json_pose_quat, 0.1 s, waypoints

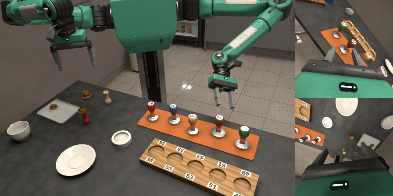R 575 -256 1170, 0 0 -100, 0 -100 0, 110. L 604 287 942, 89 -11 -44, 8 -91 40, 54. Camera 1359 23 1548, -81 -4 -58, 3 99 -11
{"right": {"position": [0.575, -0.256, 1.170], "rotation": [0.000, 1.000, 0.000, -0.001], "gripper": 0.110}, "left": {"position": [0.604, 0.287, 0.942], "rotation": [0.155, 0.835, 0.143, 0.508], "gripper": 0.054}}

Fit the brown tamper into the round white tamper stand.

{"left": {"position": [0.603, 0.282, 0.924], "rotation": [0.133, 0.828, 0.067, 0.541]}}
